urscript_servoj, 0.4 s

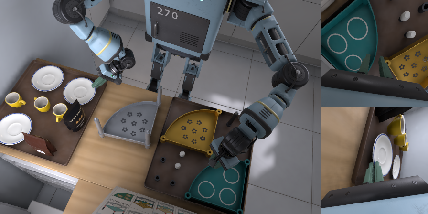R joints 101 22 -146 121 39 -94 73, 390 -282 899, 57 -57 -59, 42 -41 81, 4. L joints 82 47 -85 74 83 -74 -15, 547 346 941, 11 -9 -99, -67 -74 -1, 26. Torso joints 519. Base. Camera 912 201 1931, -46 -13 -88, -37 93 5
servoj([1.7569, 0.3802, -2.5414, 2.1045, 0.6789, -1.6423, 1.2803]) # right
rq_move(246) # right
servoj([1.4225, 0.8257, -1.4787, 1.3000, 1.4525, -1.2854, -0.2607]) # left
rq_move(195) # left
set_torso([0.519])
set_base([0.000, 0.000, 0.0000])

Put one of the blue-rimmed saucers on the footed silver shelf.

servoj([1.7766, 0.4417, -2.4870, 2.1537, 0.6757, -1.6692, 1.2160]) # right
rq_move(255) # right
servoj([1.4193, 0.8252, -1.4799, 1.3009, 1.4506, -1.2826, -0.2586]) # left
set_base([0.000, 0.000, -0.0001])
